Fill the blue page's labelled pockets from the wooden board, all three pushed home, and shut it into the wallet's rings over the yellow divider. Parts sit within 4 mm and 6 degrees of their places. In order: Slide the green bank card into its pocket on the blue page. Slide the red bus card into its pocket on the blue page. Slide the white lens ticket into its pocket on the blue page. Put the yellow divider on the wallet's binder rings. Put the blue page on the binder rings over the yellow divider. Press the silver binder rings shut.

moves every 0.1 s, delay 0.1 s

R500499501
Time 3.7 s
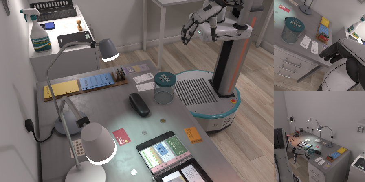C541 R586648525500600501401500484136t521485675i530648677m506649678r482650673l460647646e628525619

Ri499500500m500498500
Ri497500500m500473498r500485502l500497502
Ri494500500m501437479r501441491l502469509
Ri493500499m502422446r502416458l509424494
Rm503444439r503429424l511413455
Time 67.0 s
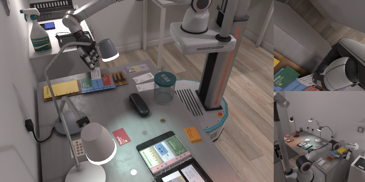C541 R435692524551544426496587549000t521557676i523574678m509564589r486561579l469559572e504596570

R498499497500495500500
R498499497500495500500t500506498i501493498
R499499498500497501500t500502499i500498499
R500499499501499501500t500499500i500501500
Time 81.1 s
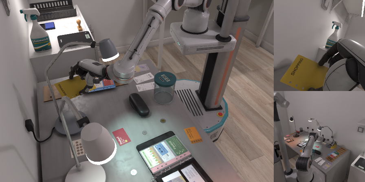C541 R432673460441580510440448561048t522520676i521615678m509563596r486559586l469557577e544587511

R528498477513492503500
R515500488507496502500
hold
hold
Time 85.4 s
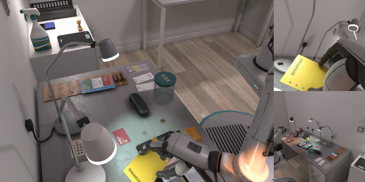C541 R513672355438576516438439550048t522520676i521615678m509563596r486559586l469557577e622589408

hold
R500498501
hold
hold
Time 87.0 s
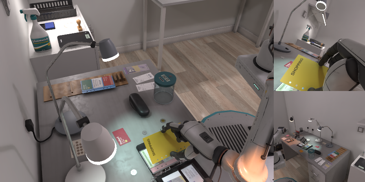C541 R531680382449576540464439571048t522520676i521615678m509563596r486559586l469557577e622590407

R503504493501500499500
R505510486
R505513486
R503511492
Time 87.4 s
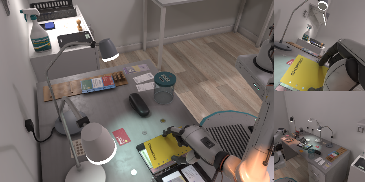C541 R532684378450576541464438570048t522520676i521615678m509563596r486559586l469557577e623597405

R502506498
R502501500499499500500
hold
hold
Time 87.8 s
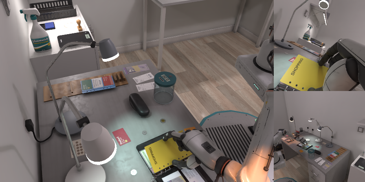C541 R532686377450576541464439570048t522520676i521615678m509563596r486559586l469557577e623598404

R500499501
R500500501
R500501502499499501500
R500502503
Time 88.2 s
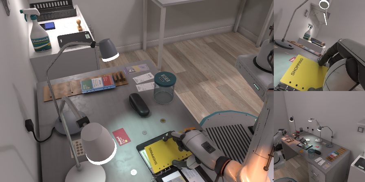C541 R532686377449576540463439570048t522520676i521615678m509563596r486559586l469557577e623598404

R499502504
R499502504
R499501504
R500500503
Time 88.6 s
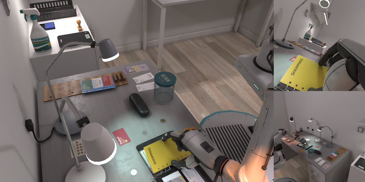C541 R532688378449576539463439570048t522520676i521615678m509563596r486559586l469557577e623598405

hold
hold
hold
R499499504495500498500
R497500507490500495500
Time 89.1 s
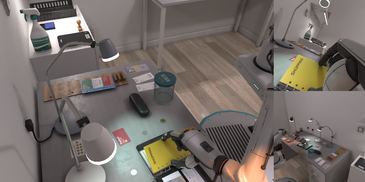C541 R531688378449577539463440571048t522520676i521615678m509563596r486559586l469557577e623596405

R496501509486500493500
R497502508485500492500
R498501508485500491500
R498502508485500491500
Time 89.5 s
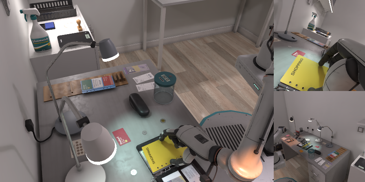C541 R530690381457588522458459581048t522520676i521615678m509563596r486559586l469557577e621582411

R498502508486500492500
R498502507487500493500
R498502506488500494500
R499502505490500494500
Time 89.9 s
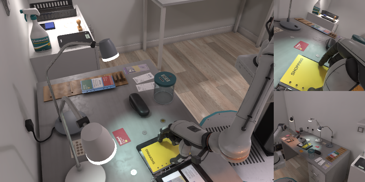C541 R529692382467594503455481587048t522520676i521615678m509563596r486559586l469557577e619572418

R499501505492500495500
R499500504493500496500
R500501503495500497500
R500500502497500498500t500503500m500500501
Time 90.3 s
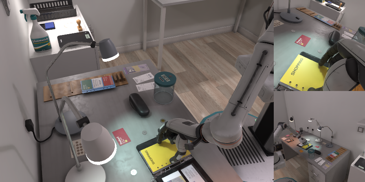C541 R529693383473596492454495589048t522520676i521615678m509563596r486559586l469557577e617568422

R500499502t500501500i500498500m500499503r500500502l501499502
R500499502t500497500i500502500m500499506r500498504l501498504
Rt500494500i500504500m500500508r500499507l501499506
Rt500493500i500505500r500499506l500499505
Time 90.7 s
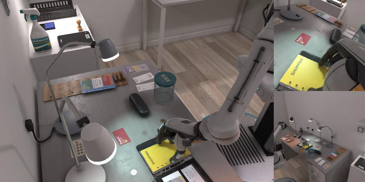C541 R529694383474596490454497589049t522519676i521616678m509561600r486557589l470556580e617568422

Rr500500503
Rt500498500r500500502
Rr500500501
hold
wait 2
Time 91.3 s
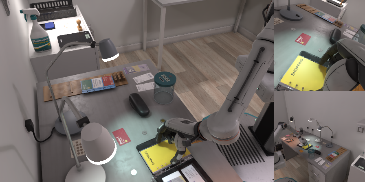C541 R529694383474596491454497589057t521513676i521620678m509562605r486557594l469555584e617568422

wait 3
R501485502
R499473504t500498500i500502500
R488471516499500500500t500492500i500508500
R475482531499501500500
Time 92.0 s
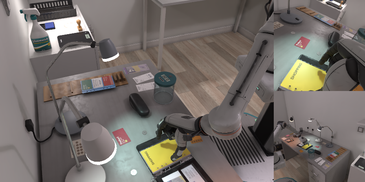C541 R525685388474596490455497589064t521508676i521625678m509562605r486557594l469555584e618562426

R464490543499502500500
R462495547499502501500
R461498549499502502500
R461498548499503502500
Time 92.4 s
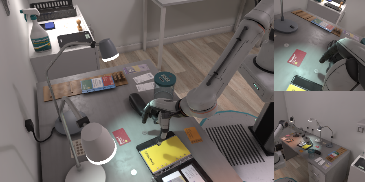C541 R511683405473596489457498590069t521505676i521628678m509562605r486557594l469555584e611560436

R461498548499503502500
R461498549499503502500
R462499550499503503500
R462500551499502503500
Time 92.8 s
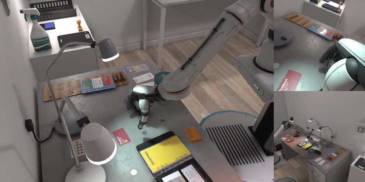C541 R493683426471595488460499592069t521505676i521628678m509562605r486557594l469555584e603562445

R463501551499502503500
R464501551499503503500
R465502552499503503500
R465503552499503503500
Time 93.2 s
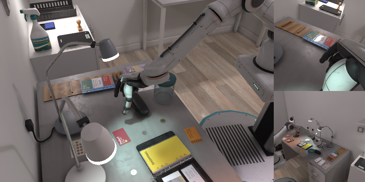C541 R477684448468594487463500593069t521505676i521628678m509562605r486557594l469555584e595566455

R466503552499503503500
R467504552499503503500
R467504554499503503500
R468505553499503504500
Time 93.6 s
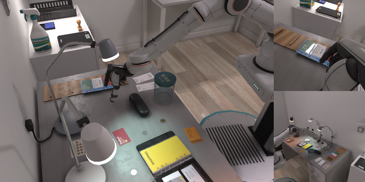C541 R463686470465593487467501594069t521505676i521628678m509562605r486557594l469555584e588574465

R468505553499503505500
R470505551500503505500
R475503542500503504500
R482502530500502504500
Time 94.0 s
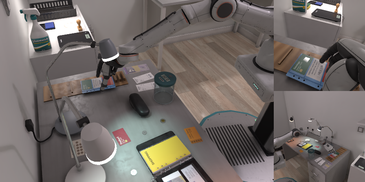C541 R450688491460591487471501596069t521505676i521628678m509562605r486557594l469555584e582585475

R490500516
R497500505
hold
hold
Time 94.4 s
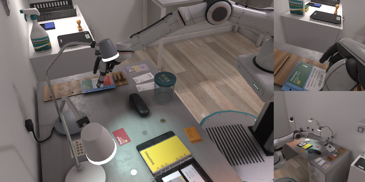C541 R447688496458590487471500596069t521505676i521628678m509562605r486557594l469555584e581588477

hold
hold
R501499499
R501500498
hold
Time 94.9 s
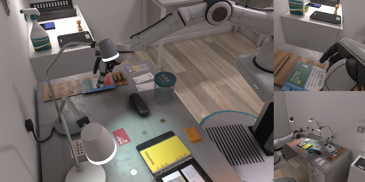C541 R447688496458590488471500596069t521505676i521628678m509562605r486557594l469555584e581588476

hold
hold
R503506501500501500500
R504513501
R504515501500501499500
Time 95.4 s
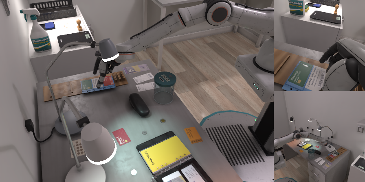C541 R447691495458590488472500596069t521505676i521628678m509562605r486557594l469555584e581589476

R502510501
R501504500
hold
hold
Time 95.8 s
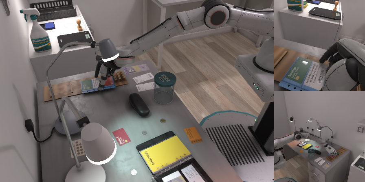C541 R448695496459590488473500596069t521505676i521628678m509562605r486557594l469555584e580591476

Rt500505500i500497500
Rt500507500i500495500
Rt500507500i500495500
Rt500506500i500495500
Rt500505500i500495500
